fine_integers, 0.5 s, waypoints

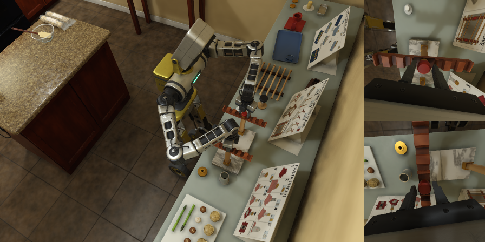R 420 -224 250, 0 0 -100, -18 98 0, 41. L 412 6 250, 0 0 -100, 99 -15 0, 41. Base. Camera 633 -856 1572, -33 42 -84, 87 49 -10
41982,-22418,24999,-2832,31271,72,4060,41229,629,25013,23790,20513,95,4053,0,0,0

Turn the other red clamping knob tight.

41974,-22431,24994,-2763,31274,61,1860,41231,650,25020,23790,20513,95,1853,1,2,-2
